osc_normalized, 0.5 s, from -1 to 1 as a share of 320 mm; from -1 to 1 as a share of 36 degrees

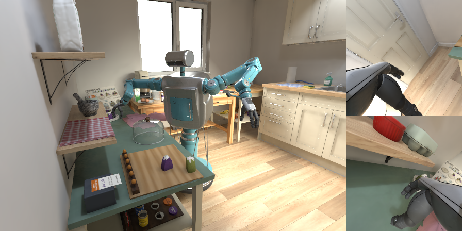R 398 -476 116, 14 0 -99, 6 -100 1, 60, tips 15 9 125, 24 84 126, 6 84 125. L 349 530 210, 0 0 -100, -73 -68 0, 96, tips 15 12 123, 21 -106 124, 4 -106 125. Base. Camera 1371 657 556, -82 -49 -30, -51 86 -2

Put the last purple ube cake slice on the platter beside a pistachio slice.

[0.289, 0.328, 0.002, -0.003, 0.058, 0.199, -0.25, 0.000, 0.000, 0.000, 0.000, 0.000, 0.000, 0.000, 0.000, 0.000, 0.000, 0.000, 0.000, 0.000, 0.000, 0.000, -1.00, 0.000, 0.000, 0.000, 0.000, 0.000, 0.000, 0.000, 0.000, 0.000, 0.000, 0.000, 0.000]
